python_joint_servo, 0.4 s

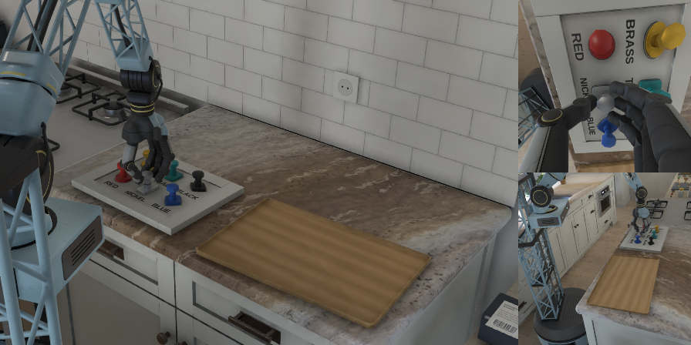R joints -4 45 0 106 0 29 34, 704 46 984, 0 0 -100, 87 -49 0, 26, tips 0 -24 177, 30 16 176, 0 25 178, -30 16 177. Torso joints 680. Camera -863 -718 1913, 85 25 -47, 29 -96 2
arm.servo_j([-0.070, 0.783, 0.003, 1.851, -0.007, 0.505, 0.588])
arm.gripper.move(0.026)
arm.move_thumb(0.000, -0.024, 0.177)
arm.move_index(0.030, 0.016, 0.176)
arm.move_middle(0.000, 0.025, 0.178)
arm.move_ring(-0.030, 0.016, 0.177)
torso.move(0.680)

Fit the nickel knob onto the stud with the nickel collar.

arm.servo_j([-0.238, 0.798, -0.211, 1.848, 0.295, 0.525, 1.217])
arm.gripper.move(0.012)
arm.move_thumb(0.000, -0.016, 0.174)
arm.move_index(0.030, 0.016, 0.177)
arm.move_middle(0.000, 0.013, 0.175)
